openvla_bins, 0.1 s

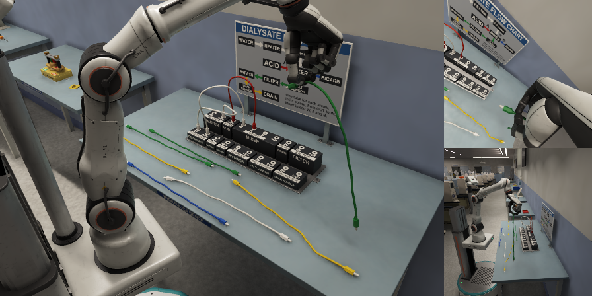R 201 -153 890, -1 95 31, 77 -19 61, 0, tips 24 58 154, 26 75 157, 9 65 89, -14 62 79, -31 59 72. Base. Camera 836, -5 -82 -57

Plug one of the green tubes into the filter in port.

128 128 128 128 128 128 0 128 126 130 128 130 130 128 128 127 128 128 128 128 129 127 128 128 128
